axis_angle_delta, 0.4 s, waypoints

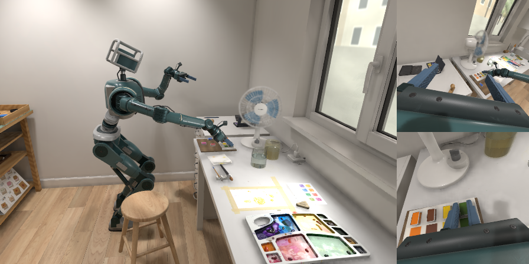R 715 -362 36, 77 1 -64, 1 -100 0, 19. L 513 133 365, 79 -57 -24, -58 -81 0, 110. Base. Camera 274 -1849 675, 14 93 -34, 99 -14 2

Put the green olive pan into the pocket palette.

right position: -0.1 0.0 -0.3; rotation: 0.69 0.72 -0.01 0.5; gripper: 2.9
left position: 0.0 0.0 0.0
base: 0.0 0.0 0.0
